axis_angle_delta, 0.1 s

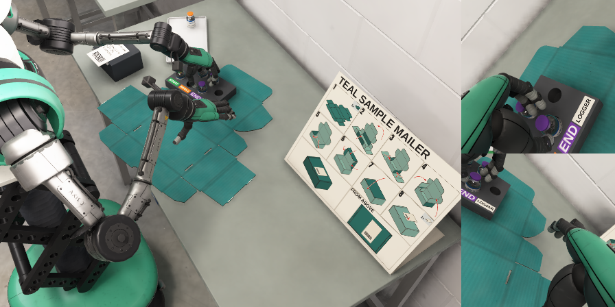R 437 -178 938, 0 0 -100, 98 18 0, 96, tips 15 -36 106, 21 130 107, 4 130 108, -12 131 104, -30 123 86. L 548 28 883, 0 1 -100, -98 21 0, 35, tips 15 -22 124, 24 -72 126, 6 -71 125, -10 -40 66, -22 -40 59. Base. Camera 81 -966 1947, 30 53 -79, 87 -50 -1

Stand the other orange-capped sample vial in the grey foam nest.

right thumb: 0.0 0.0 0.0; index: 0.0 0.0 0.0; middle: 0.0 0.0 0.0; ring: 0.0 -0.1 0.0; little: -0.1 0.2 -0.2
left position: 0.2 0.4 2.7; rotation: -0.44 -0.89 -0.09 0.1; gripper: 3.5; thumb: 0.0 0.0 0.0; index: 0.0 0.0 0.0; middle: 0.0 0.0 0.0; ring: 0.0 0.0 0.0; little: 0.1 0.1 0.1
base: 0.0 0.0 0.0
